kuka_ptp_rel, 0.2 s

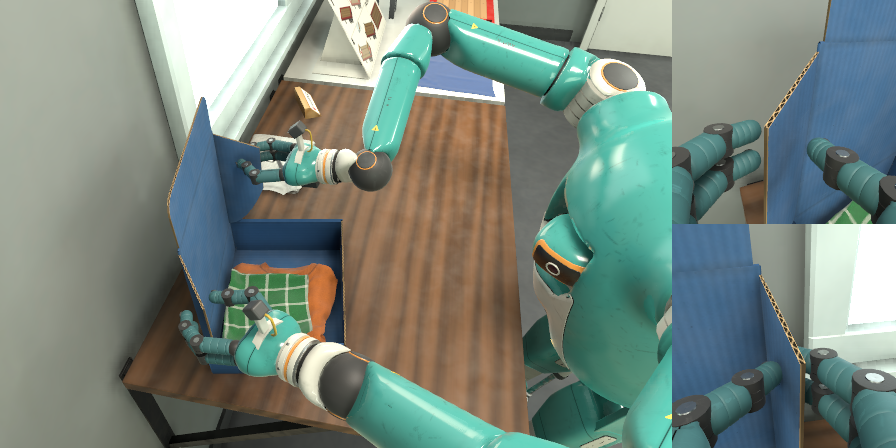R joints 114 47 -103 104 17 -85 -155, 679 -129 255, 96 -23 -17, -23 -97 1, 0, tips 0 -9 144, 12 7 146, -12 8 146. L joints 118 77 -119 107 -39 -28 -123, 666 196 256, 87 -47 -18, -48 -88 0, 32, tips 0 25 146, 12 -24 147, -12 -24 147. Torso joints 446. Base. Camera 465 564 825, 5 -69 -72, -100 -8 1

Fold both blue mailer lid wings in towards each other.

L: PTP_REL {A1 -0.05, A2 0.35, A3 -0.02, A4 0.21, A5 -0.35, A6 0.06, A7 0.17}
L: GRIP(31.2)
